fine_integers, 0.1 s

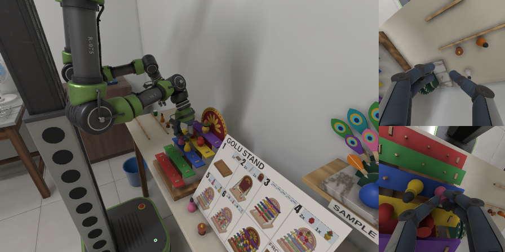R 340 -151 168, -6 15 -99, -41 90 16, 3, tips 0 -10 145, 12 11 147, -12 8 146. L 390 189 192, 10 -24 -96, 49 86 -16, 28, tips 0 23 145, 12 -22 147, -12 -22 147. Base. Camera 7 -824 666, 41 75 -51, 87 -48 -1
33961,-15084,16754,6544,-30310,-2474,253,0,-1000,14514,1152,1077,14696,-1151,849,14625,38990,18865,19194,7381,28705,-3146,2785,0,2305,14524,1151,-2190,14699,-1152,-2188,14672,0,0,0

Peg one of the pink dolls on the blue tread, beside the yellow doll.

33948,-15068,16626,6538,-30299,-2462,548,0,-1200,14514,1151,1277,14696,-1152,1049,14625,38999,18869,19196,7381,28705,-3147,2814,0,2313,14520,1152,-2201,14694,-1151,-2240,14667,11,7,2
